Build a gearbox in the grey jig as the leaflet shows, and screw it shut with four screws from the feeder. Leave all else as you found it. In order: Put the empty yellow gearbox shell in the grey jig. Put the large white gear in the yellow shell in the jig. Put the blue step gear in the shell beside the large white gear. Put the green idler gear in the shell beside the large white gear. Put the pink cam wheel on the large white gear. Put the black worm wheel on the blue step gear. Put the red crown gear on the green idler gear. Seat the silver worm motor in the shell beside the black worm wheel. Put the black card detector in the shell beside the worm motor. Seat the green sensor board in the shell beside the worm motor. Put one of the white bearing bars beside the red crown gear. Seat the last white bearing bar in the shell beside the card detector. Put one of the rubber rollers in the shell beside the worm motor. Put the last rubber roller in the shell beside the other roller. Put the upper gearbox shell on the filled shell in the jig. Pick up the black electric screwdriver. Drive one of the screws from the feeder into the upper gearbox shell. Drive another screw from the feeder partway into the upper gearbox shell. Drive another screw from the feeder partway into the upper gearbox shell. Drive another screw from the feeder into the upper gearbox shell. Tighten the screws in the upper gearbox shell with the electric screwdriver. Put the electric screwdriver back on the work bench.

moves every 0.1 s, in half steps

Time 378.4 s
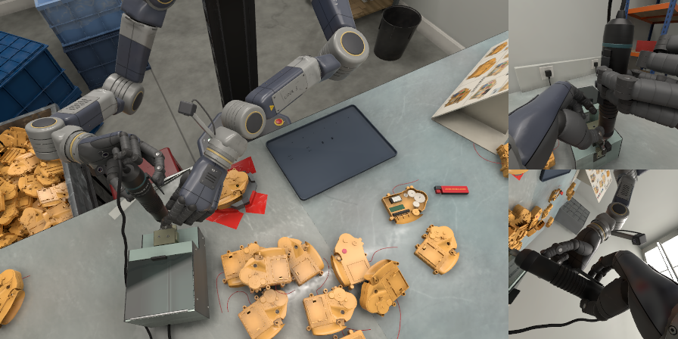C560 R444619311555496416583492555039t516521624i524575625m507575625r490543556l478542551e398656404 L450641307430567474497534594013t515473624i515434625m506457574r490459567l479461560e543623398

hold
R501500504 L501500504
Lt501498501
hold
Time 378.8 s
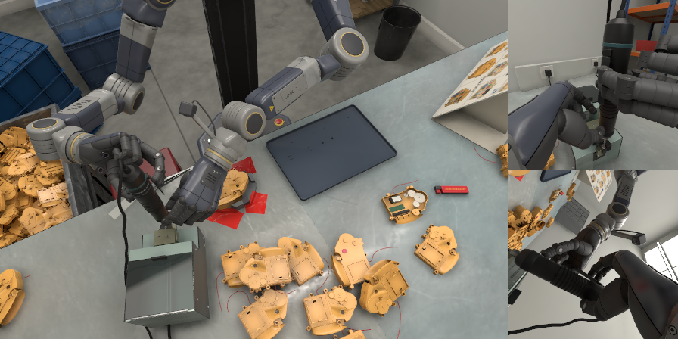C560 R444620311555496416583492555039t516521624i523575625m507575625r490543556l478542551e399657404 L450641307430567474497534594013t516473624i515434625m506457574r490459567l479461560e543623398

hold
hold
R502492501 L499492502
R500484502 L499484502t500499499
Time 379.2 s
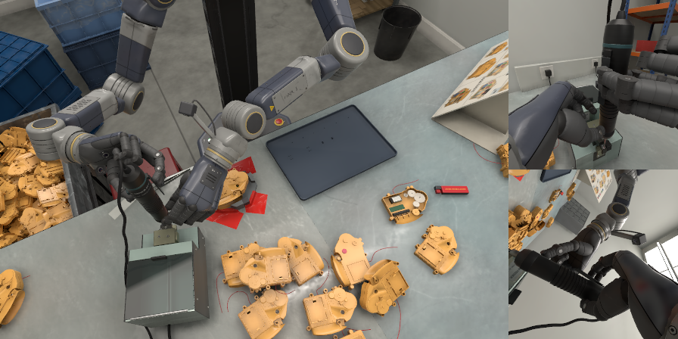C560 R444620311555496416583492555039t516521624i524575625m507575625r490543556l478542551e398657404 L450641307430567474497534594013t515473625i515434625m506457574r490459567l479461560e543623398

R501476504 L499478504
R503476505 L501478504
R503484503 L501486504
L501494504
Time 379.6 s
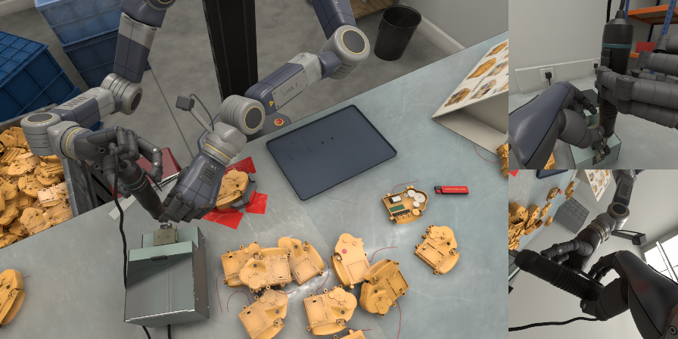C560 R444616311555496416583492555039t516521624i524575625m507575625r490543556l478542551e398655403 L449637307430567474497534594013t515472624i515434625m506457574r490459567l479461560e543621397

hold
hold
hold
R503504505 L503506503
R503512505 L503512503
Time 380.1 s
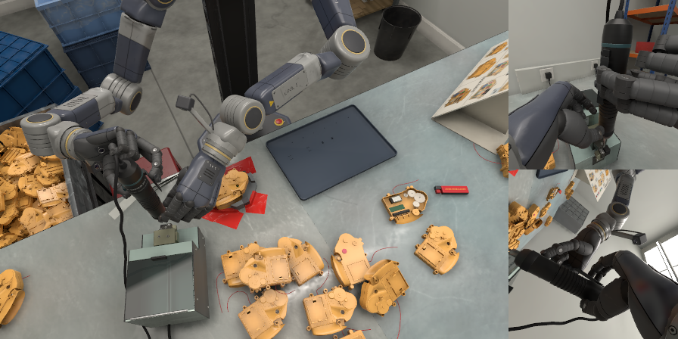C560 R444616311555496416583492555039t516521624i524575625m507575625r490543556l478542551e398656403 L449638307430567474497534594012t515472624i515434625m506457574r490459567l479461560e543622398

R503514503 L503514503t501500500e498502500
R500510502 L501512504e498502500
R501508504 L501508504e499504502
R503504503 L501506504e496504501
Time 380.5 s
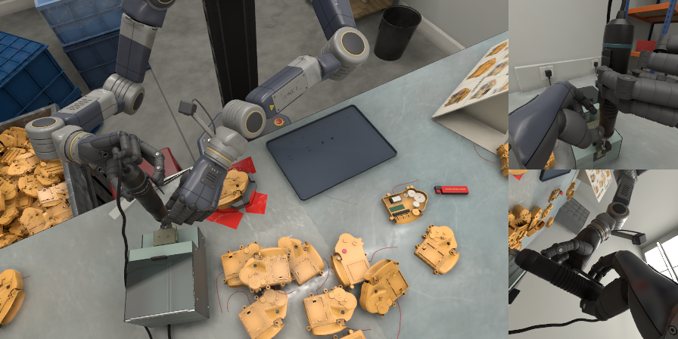C560 R444620311555496416583491555039t516521624i524575625m507575625r490543556l478542551e399657404 L450641307430567474497534594013t515473624i515434625m506457574r490459567l479461560e543623398

R503502503 L500504502e496500501
R502502501 L500502502e496500499
R502502501 L500502502t500499500e496500499
R502504501 L500504502e498500500
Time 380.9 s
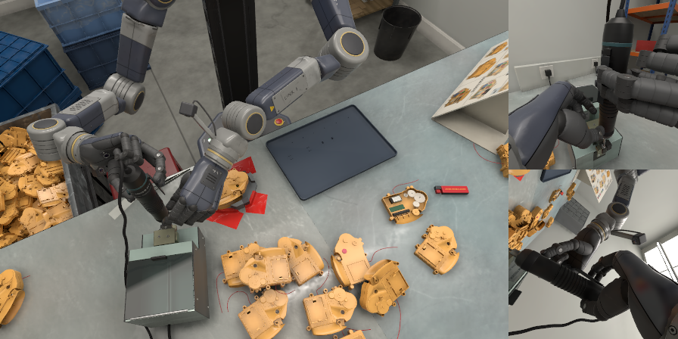C560 R444620311555496416583492555038t516521624i523575625m507575625r490543556l478542551e399657404 L450642307430567474497534594013t515473624i515434625m506457574r490459567l479461560e543623398

Le498500500
hold
hold
hold
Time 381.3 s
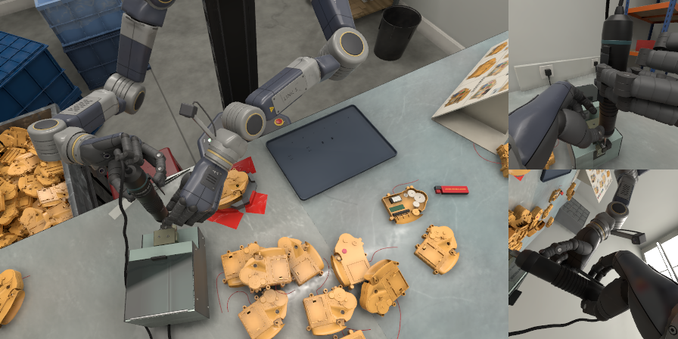C560 R444620311555496416583491555038t515521624i523575625m506575625r490543556l478542551e399657404 L450642307430567474497534594012t515472624i515434625m506457574r490459567l479461560e543623398

R500502502
Lt500501500
L502498500
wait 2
Lt500499500
Rt504517496i499493499
hold
R500500502 L501496504
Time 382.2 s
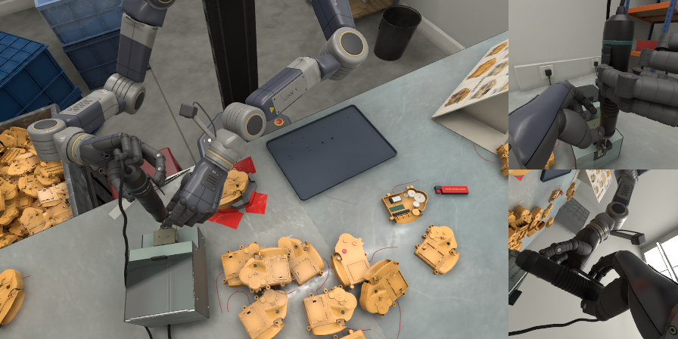C560 R444620311555496416583491555038t515521624i523575625m506575625r490543556l478542551e399657404 L450642307430567474497534594013t515473624i515434625m506457574r490459567l479461560e543623398

R500494502 L501492504t500499500
R501484504 L500482502
R503470503 L500468502
R503468503 L501468504
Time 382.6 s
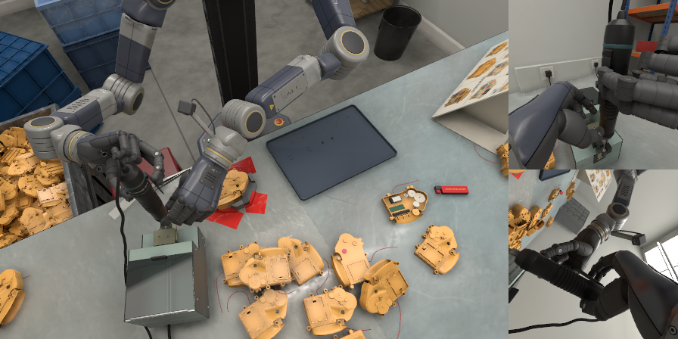C560 R444617310555496416583492555039t517521624i523575625m507575625r490543556l478542551e398656403 L450639307430567474497534594014t514473625i515434625m506457574r490459567l479461560e543622398

R501482506 L501482506
Lt502499500
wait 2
Lt502498499
hold
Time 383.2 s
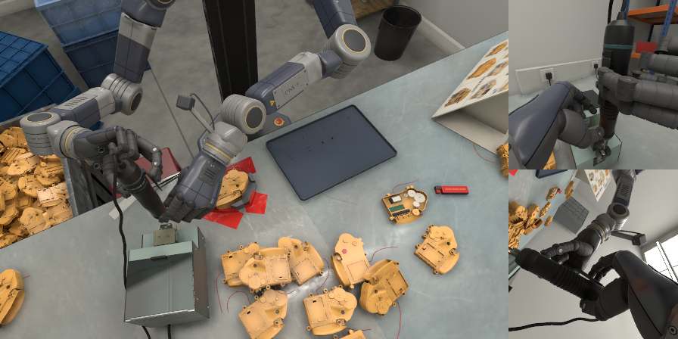C560 R444616311555496416583492555039t517521624i523575625m507575625r490543556l478542551e398655403 L450637307430567474497534594014t514473624i515434625m506457574r490459567l479461560e544621397

hold
Lt502498500
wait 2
R501504504 L499504502t503498500
R500512502 L499512502
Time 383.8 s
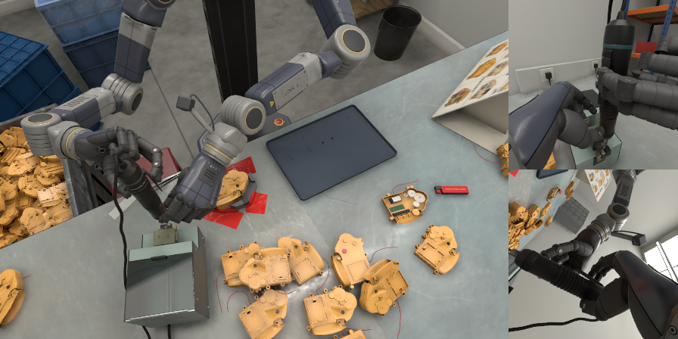C560 R444617311555496416583492555039t516521624i523574625m507575625r490543556l478542551e398655403 L449638307430567474497534594013t515473624i515434625m506457574r490459567l479461560e543621397

R500514502t501517496 L499514504
R501512504 L501512504t502498500
R501506504 L501506504
hold
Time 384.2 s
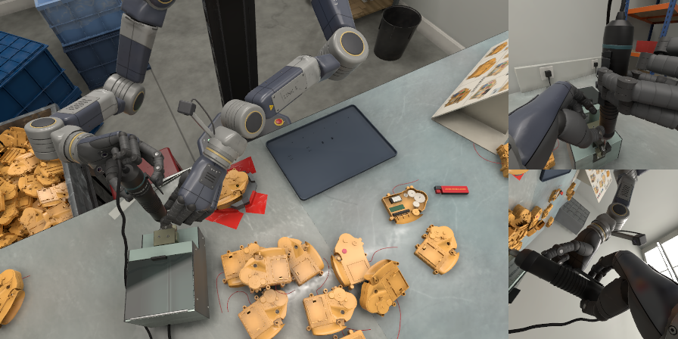C560 R443619311555496416583492555039t516521624i523574625m507575625r490543556l478542551e399657404 L449640307430567474497534594013t516472625i515434625m506457574r490459567l479461560e543623398

L500498502
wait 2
R503498503 L503498503t501499500
R505498505 L503500505
R505500505e494498501 L503502505
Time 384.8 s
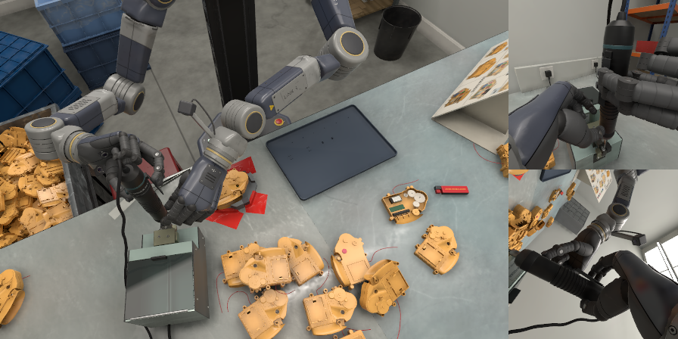C560 R444619311555496416583492555039t516521624i523574625m507575625r490543556l478542551e399657404 L450640307430567474497534594013t516472625i515434625m506457574r490459567l479461560e543623398

R503502503 L503502503e500496498
R501502504 L500502502t500499499e498496499
R503502503 L500502502e496500499
L501502504e498500500
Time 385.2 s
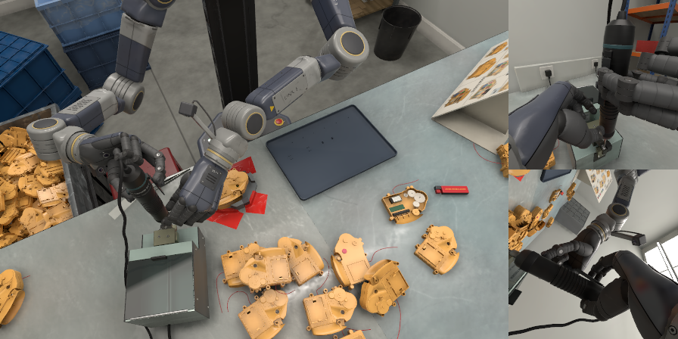C560 R444620311555496416583492555039t516521624i523574625m507575625r490543556l478542551e398657405 L450641307430567474497534594013t515472624i515434625m506457574r490459567l479461560e543623398

L501500504e498500500
Le498500500
hold
hold
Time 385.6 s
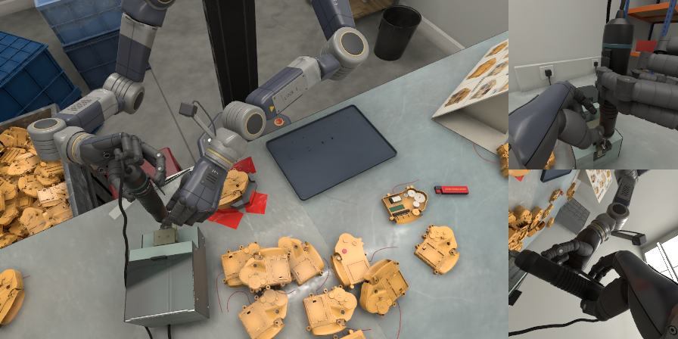C560 R444620311555496416583492555038t515521624i523574625m507575625r490543556l478542551e399657405 L450641307430567474497534594012t515472624i515434625m506457574r490459567l479461560e543623398

R500500502 L500500502t500500501
R500502502 L500502502
R501502504499500502500
R503502503497500505500 L501500504
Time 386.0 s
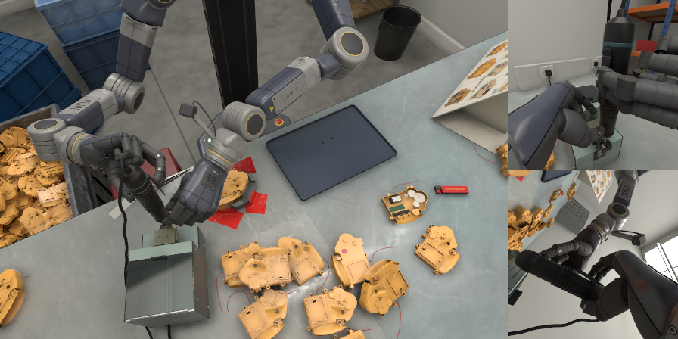C560 R444620311555496416583492555038t515521624i523574625m506575625r490543556l478542551e399657405 L450642307430567474497534594012t515472625i515434625m506457574r490459567l479461560e543623398

R502500501497500505500 L506500507
R500500502497500505500 L511500510t500501500
R500502502497500505500 L518498514
L521498517
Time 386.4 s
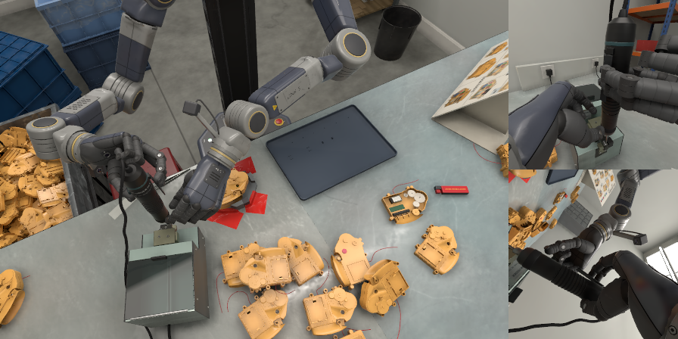C560 R444620311555496417583496555038t516521624i522575625m506575625r490543556l478542551e398656404 L452642309430567473497534594013t515473625i515434625m506457574r490459567l479461560e546625399

R500500502499500502500 L516498513
R500502500 L506498507
hold
hold
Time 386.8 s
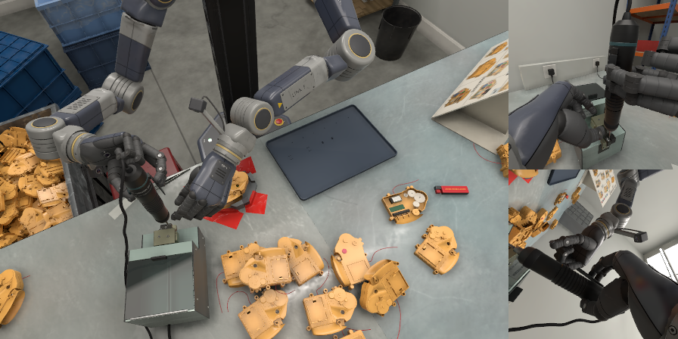C560 R444620311555495417583497555038t516521624i522575625m506575625r490543556l478542551e398656404 L454642310430567473497534594013t515473625i515434625m506457574r490459567l479461560e548626400

R500498502
R502492501
R500476502
R500464502
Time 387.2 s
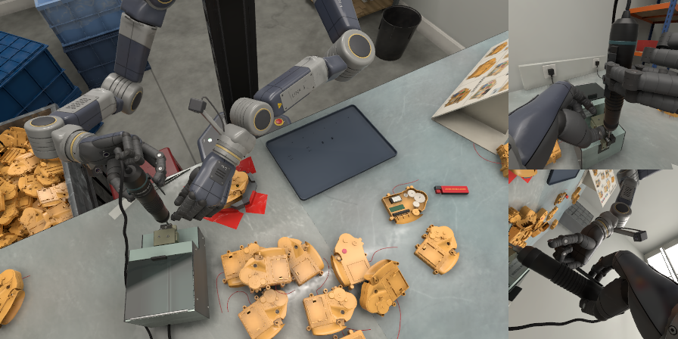C560 R444619311555496417583497555038t518521624i523575625m506574625r490543556l478542551e398655403 L454642310430567474497534594013t515473625i515434625m506457574r490459567l479461560e548626400

R501474504t498517496i500493499m500492498
hold
R501496504
hold
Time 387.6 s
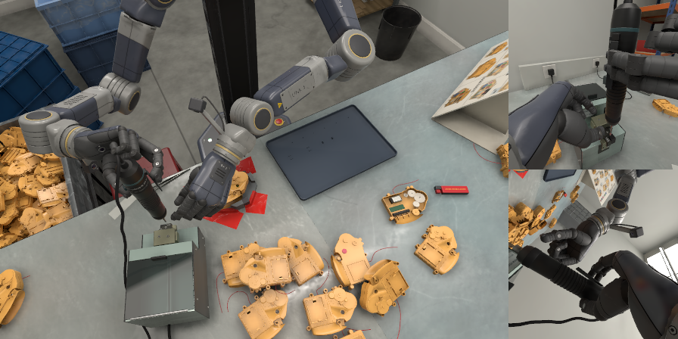C560 R444616311555496417583497555038t517521624i523575625m507575625r490543556l478542551e397654402 L454642310430567473497534594013t515473625i515434625m506457574r490459567l479461560e548626400

hold
hold
hold
hold
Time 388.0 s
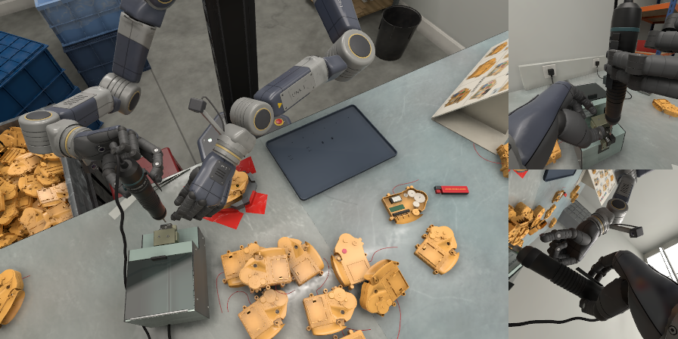C560 R444616311555496417583497555038t517521624i523575625m507575625r490543556l478542551e397654403 L454642310430567473497534594013t515473625i515434625m506457574r490459567l479461560e548626400

hold
hold
Rt497517496
hold
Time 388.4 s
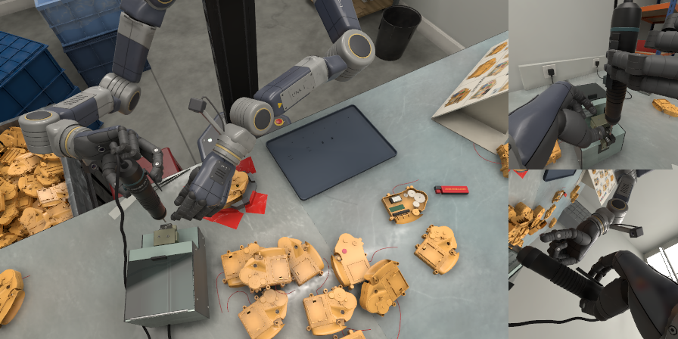C560 R444616311555496417583497555038t517521624i523575625m507575625r490543556l478542551e397654403 L454642310430567474497534594013t515473625i515434625m506457574r490459567l479461560e548626400

Rt497515497i500494499
R503502503t498513497i500495499m500493498
R505506503
R504506501t498512497i499496499
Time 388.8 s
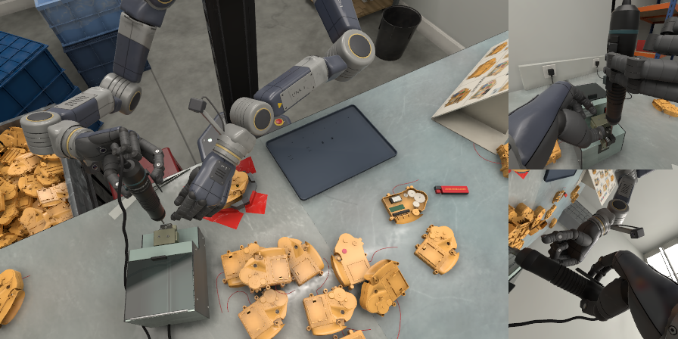C560 R444617311555496417583497555039t516521624i524575625m507575626r490543556l478542551e397655403 L454642310430567473497534594013t515473625i515434625m506457574r490459567l479461560e548626400

R502506501t498511498
R503506503m499493498
R503504503
Ri500497500m499494499
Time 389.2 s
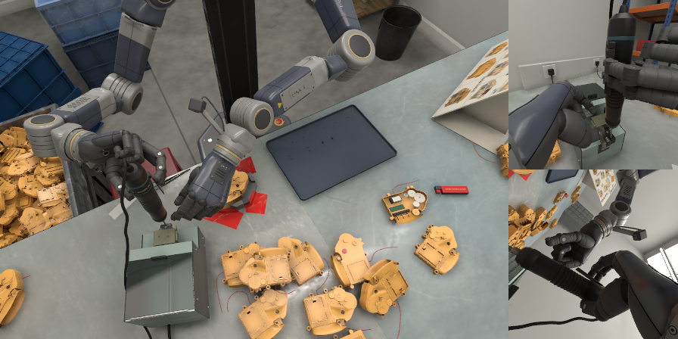C560 R445619311555496417583497555039t516521624i523575625m507575625r490543556l478542551e398656403 L454642310430567473497534594013t515473625i515434625m506457574r490459567l479461560e548626400

hold
hold
hold
R503498503
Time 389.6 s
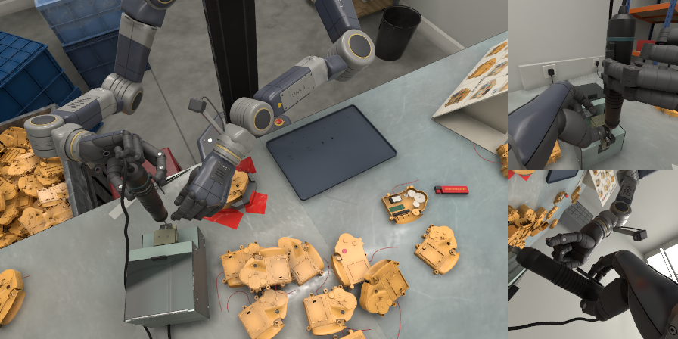C560 R445619311555496417583497555039t516521624i524576625m506575626r490543556l478542551e398656403 L454642310430567473497534594013t515473625i515434625m506457574r490459567l479461560e548626400

R505500503
R505500503
hold
R503500503
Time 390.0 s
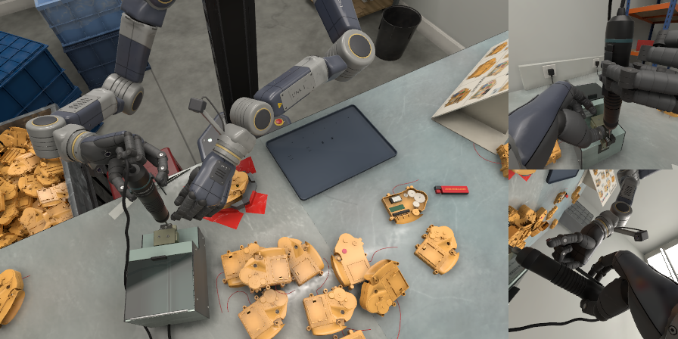C560 R445619310555496417583497555039t516521624i524576625m506575626r490543556l478542551e398656403 L454642310430567474497534594013t515473625i515434625m506457574r490459567l479461560e548626400

R505500503
hold
hold
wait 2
R501498504
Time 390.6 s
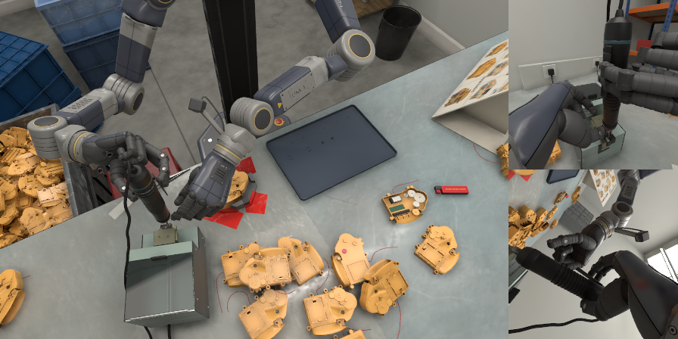C560 R446620310555496417583497555039t516521624i524576625m506575626r490543556l478542551e399656404 L454642310430567473497534594013t515473625i515434625m506457574r490459567l479461560e548626400

R501500504t499510498i499495499m500493498
R501502504
R501502504
R501500504
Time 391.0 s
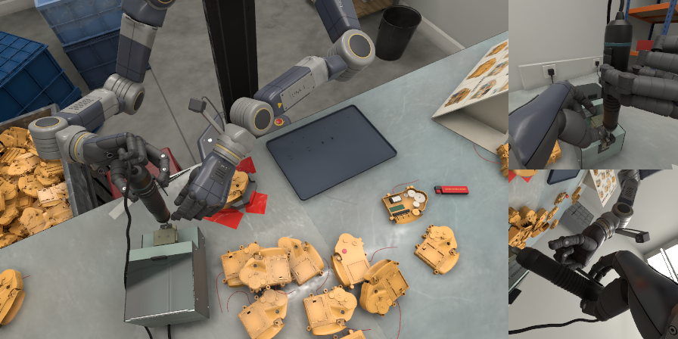C560 R446620311555496417583497555039t516521624i523575625m507575626r490543556l478542551e399656404 L454642310430567473497534594013t515473625i515434625m506457574r490459567l479461560e548626400

hold
hold
R500496502
R500490502
R502478501
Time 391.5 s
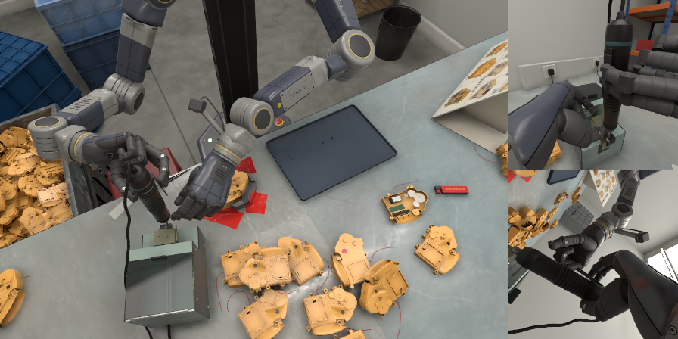C560 R445620311555496417583497555039t516521624i523575625m507575626r490543556l478542551e399656404 L454642310430567474497534594013t515473625i515434625m506457574r490459567l479461560e548626400

R503468503
R501476506
hold
hold
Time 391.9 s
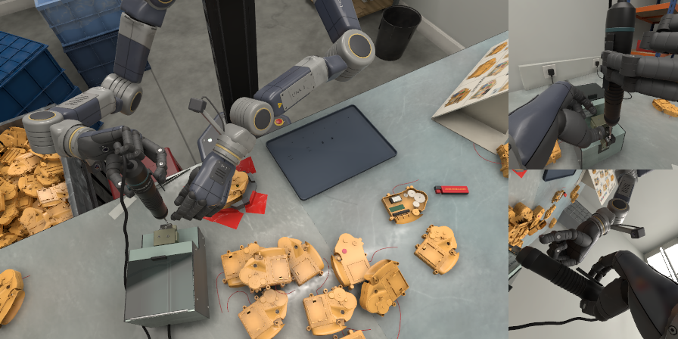C560 R445616311555496417583497555039t516521624i523575625m507575626r490543556l478542551e398655402 L454642310430567473497534594013t515473625i515434625m506457574r490459567l479461560e548626400

R502496501
L505498503
L516500506
L530502513e527502508
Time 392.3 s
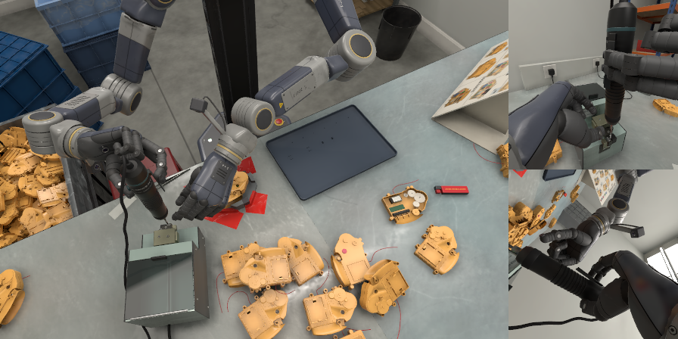C560 R445616311555496417583497555039t516521624i523575625m507575626r490543556l478542551e398655402 L455642310430567473497534594013t515473625i515434625m506457574r490459567l479461560e549626400

L540514527e540516519
R501496506 L546526542e547536531
R500496516e494504510 L548536552500500502500e550548543
R503496530e497508519 L548540558e548548550
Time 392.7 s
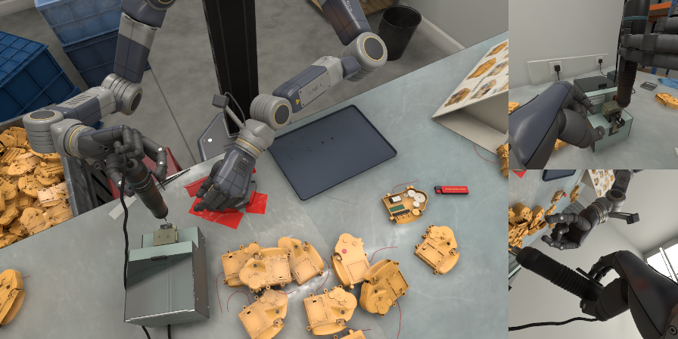C560 R445616312555496417583497555039t516521624i523575625m507575626r490543556l478542551e397655403 L465648318430566473496534594013t515473625i515434625m506457574r490459567l479461560e559634407

R521506540 L546542560e545546555
R539516548499500496500 L546542559e543542557
R550524551499500494500 L548542558e540538560
R554528550499500496500 L548542558e539534562
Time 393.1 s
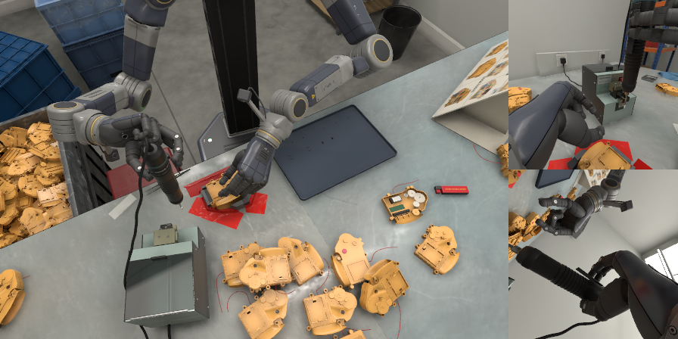C560 R453619321555494417583496555039t516521624i523575625m507575626r490543556l478542551e403662412 L475657331430566473496534594013t515473625i515434625m506457574r490459567l479461560e569644421

R551530545499500496500 L545544557e535530563
R545532538 L538544552e527526559
R534534529 L517544535
R524532521 L500542516
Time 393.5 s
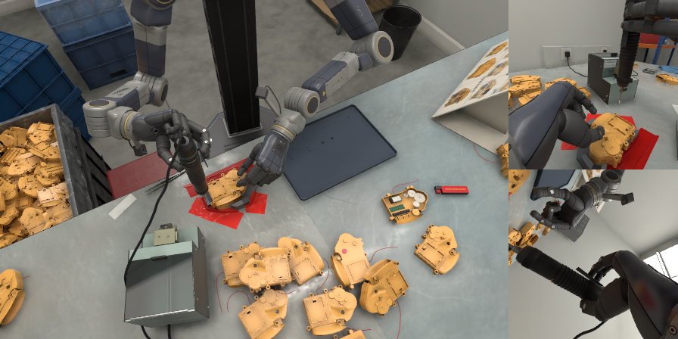C560 R462627330554493416583494555039t516521624i523575625m507575626r490543556l478542551e412669421 L483667341430566473496534594013t515473625i515434625m506457574r490459567l479461560e573651434

R511526512 L496532507
R505518505 L497518503
hold
R500500502 L500504502
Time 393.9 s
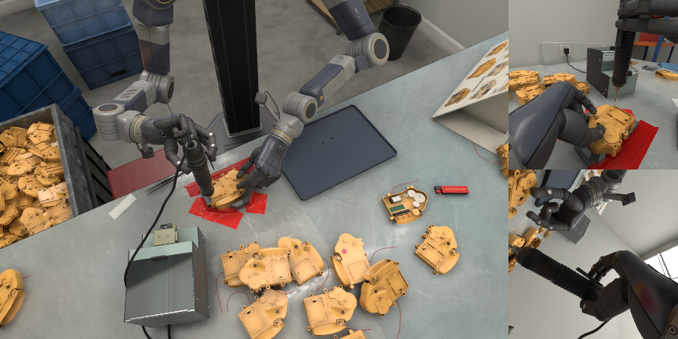C560 R464631331554493416583494555039t516521624i523575625m507575626r490543556l478542551e414670424 L482671342430566473496534594011t517471624i515434625m506457574r490459567l479461560e572653436

Lt498502500
Lt497503500
Lt496503500
hold
Lt496504501
Lt495504501
hold
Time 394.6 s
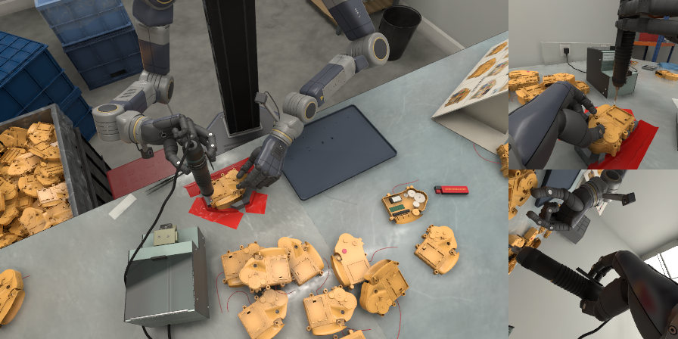C560 R464631331555493417583494555039t516521624i523575625m507575626r490543556l478542551e414670424 L482671342430566473496534594011t517471624i515434625m506457574r490459567l479461560e572653436

R498498500t498511498i500497500 Lt495505501
Lt495505501
R500498502 Lt494505500
Lt494506500
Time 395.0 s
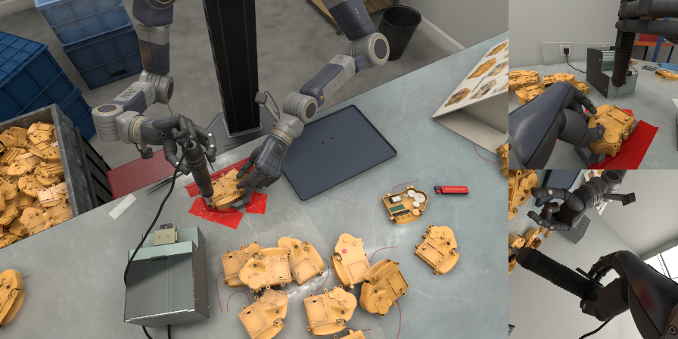C560 R464632331555493417583494555039t516521624i523576625m507575626r490543556l478542551e414670424 L482671342430566473496534594011t516471624i515434625m506457574r490459567l479461560e572653436

hold
Lt494506501
Lt494506501
R501498504
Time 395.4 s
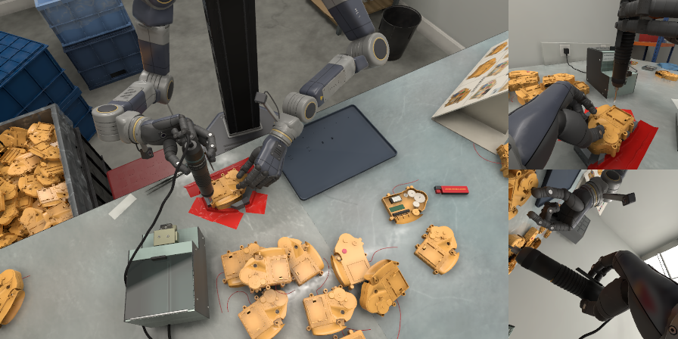C560 R464632331555493417583494555039t516521624i523575625m507575626r490543556l478542551e414670424 L482671342430566473496534594012t516471624i515434625m506457574r490459567l479461560e572653436

R501500506 Lt494507501
R501502506 Lt493507501
hold
R500502502
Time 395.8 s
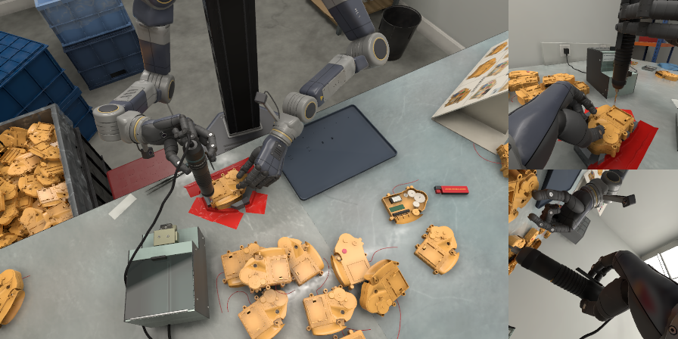C560 R464632331555493417583494555039t516521624i523575625m507575626r490543556l478542551e415670425 L482671342429566473496534594012t516472624i515434625m506457574r490459567l479461560e572653436

R500506502 Lt493508500
R500508502
R500508502
R500508502 Lt493508501
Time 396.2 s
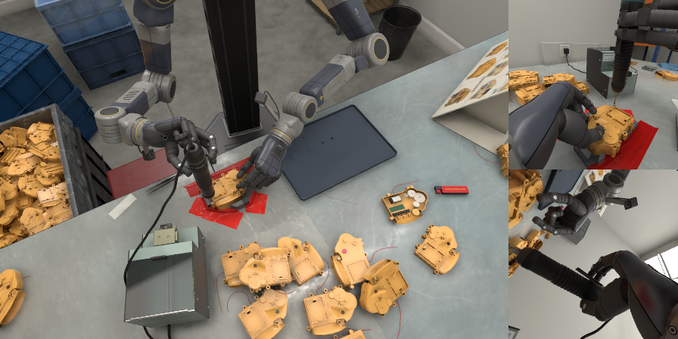C560 R464635331555493417583494555039t516521624i524575625m507575626r490543556l478542551e416670426 L482671342430566473496534594012t515472624i515434625m506457574r490459567l479461560e572653436

R500508502
R500504502
hold
hold
